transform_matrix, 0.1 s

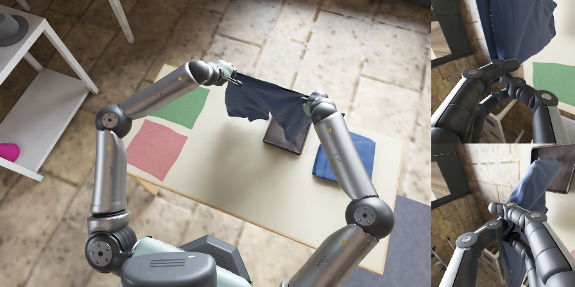R 817 -170 501, 64 8 -77, -77 3 -64, 0, tips 0 2 142, 23 -8 141, 0 17 151, -23 -3 144. L 815 173 503, 64 -7 -77, -74 24 -63, 0, tips 0 5 141, 23 12 141, 0 -9 150, -23 12 141. Base. Camera 174 -69 1443, 34 17 -93, 38 -93 -3
right matrix: 0.028 -0.771 0.636 0.817 -0.997 0.027 0.077 -0.170 -0.077 -0.636 -0.768 0.501; gripper: 0.000; thumb: 0.000 0.002 0.142; index: 0.023 -0.008 0.141; middle: 0.000 0.017 0.151; ring: -0.023 -0.003 0.144
left matrix: -0.227 -0.737 0.637 0.815 -0.969 0.236 -0.072 0.173 -0.098 -0.633 -0.768 0.503; gripper: 0.000; thumb: 0.000 0.005 0.141; index: 0.023 0.012 0.141; middle: 0.000 -0.009 0.150; ring: -0.023 0.012 0.141
base: 0.000 0.000 0.000

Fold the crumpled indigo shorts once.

right matrix: 0.017 -0.788 0.616 0.783 -0.997 0.031 0.068 -0.171 -0.073 -0.615 -0.785 0.478; thumb: 0.000 0.019 0.131; index: 0.023 -0.009 0.141; middle: 0.000 -0.010 0.140; ring: -0.023 -0.009 0.141
left matrix: -0.221 -0.754 0.619 0.780 -0.970 0.235 -0.060 0.176 -0.100 -0.614 -0.783 0.479; thumb: 0.000 -0.006 0.134; middle: 0.000 0.013 0.139; ring: -0.023 0.011 0.141
